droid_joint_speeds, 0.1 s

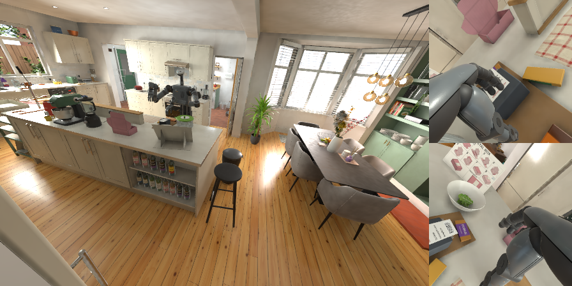R joints 34 39 -4 122 50 -100 15, 568 -212 1263, 6 3 -100, 91 42 6, 96, tips 17 -11 122, 29 105 124, 6 105 125, -18 105 121. L joints 51 43 -73 129 25 -82 75, 459 -25 1073, 0 1 -100, -94 33 0, 71, tips 17 -3 124, 27 -90 125, 6 -92 124, -17 -92 121. Torso joints 814. Base. Camera 2381 1131 1790, -86 -18 -48, -25 96 9

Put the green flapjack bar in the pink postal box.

[0.00, 0.00, 0.00, -0.01, 0.00, 0.01, -0.01, 0.00, 0.000, 0.000, 0.000, 0.000, 0.000, 0.000, 0.000, 0.000, 0.000, 0.000, 0.000, 0.000, 0.25, -0.19, -0.01, -0.38, 0.43, 0.48, -0.72, 0.23, 0.002, 0.006, 0.010, 0.000, 0.000, 0.000, 0.000, 0.000, 0.000, 0.000, 0.000, 0.000, 0.000, 0.000, 0.000, 0.00]
